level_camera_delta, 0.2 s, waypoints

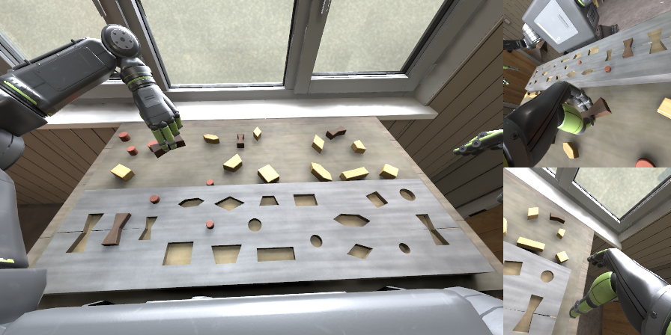R 458 265 202, 0 100 1, 12 -1 99, 96, tips 15 -12 123, 21 106 124, 4 106 125, -13 107 122, -28 104 102. L -234 318 342, 0 100 0, -61 0 79, 12, tips 15 -33 124, 24 -60 126, 6 -61 125, -10 -40 59, -21 -39 54. Base. Head -2 51. Camera 425, 0 78 63, 100 0 0

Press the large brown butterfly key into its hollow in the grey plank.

R499499500500500500500 L472494450500476500488t503474489i497514495m499514494r500499499l500500499
